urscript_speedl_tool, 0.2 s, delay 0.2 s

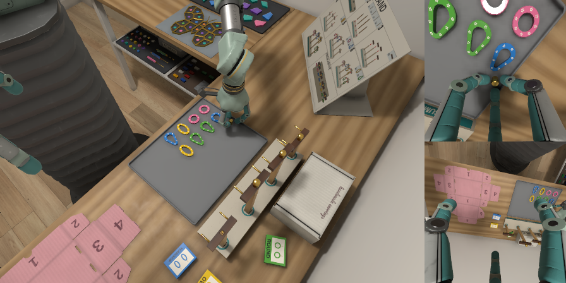R -290 254 167, 0 100 0, 87 0 50, 142, tips 0 -82 147, 71 41 147, -71 41 147. L 39 664 482, 0 100 0, -37 0 93, 21, tips 0 19 146, 16 -10 146, -16 -10 146. Base. Camera 690, -3 86 52, 100 3 0

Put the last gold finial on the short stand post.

speedl(in_tool([0.000, 0.000, 0.000, 0.00, 0.00, 0.00]), a=5) # right
rq_move(0) # right
set_thumb([0.000, 0.000, 0.000]) # right
set_index([0.000, 0.000, 0.000]) # right
set_middle([0.000, 0.000, 0.000]) # right
speedl(in_tool([0.000, 0.000, 0.000, 0.00, 0.00, 0.00]), a=5) # left
rq_move(216) # left
set_thumb([0.000, 0.000, 0.000]) # left
set_index([0.000, 0.000, 0.000]) # left
set_middle([0.000, 0.000, 0.000]) # left
set_base([0.000, 0.000, 0.00])
